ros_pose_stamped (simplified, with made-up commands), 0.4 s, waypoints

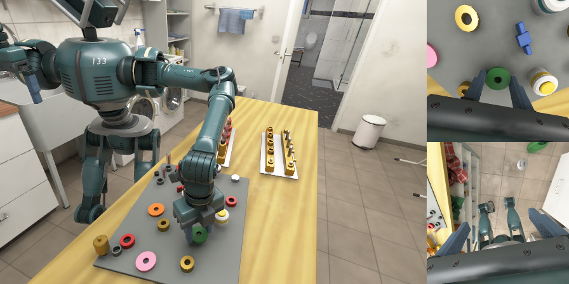R 347 -63 1152, 0 0 -100, 0 -100 0, 110. L 521 447 897, -1 1 -100, -59 81 1, 44. Base. Camera 870 473 1383, -85 -1 -52, -5 100 6
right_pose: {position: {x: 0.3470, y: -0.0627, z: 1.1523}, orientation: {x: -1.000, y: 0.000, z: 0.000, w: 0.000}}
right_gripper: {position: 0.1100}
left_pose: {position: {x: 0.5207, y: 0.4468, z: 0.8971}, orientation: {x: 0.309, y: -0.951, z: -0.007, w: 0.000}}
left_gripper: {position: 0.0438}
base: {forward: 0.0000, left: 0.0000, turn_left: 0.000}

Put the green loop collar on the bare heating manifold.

right_pose: {position: {x: 0.3470, y: -0.0628, z: 1.1523}, orientation: {x: -1.000, y: 0.000, z: 0.000, w: 0.000}}
left_pose: {position: {x: 0.4983, y: 0.4670, z: 0.9494}, orientation: {x: 0.342, y: -0.940, z: -0.005, w: 0.001}}
left_gripper: {position: 0.0341}
base: {forward: 0.0000, left: -0.0002, turn_left: 0.000}
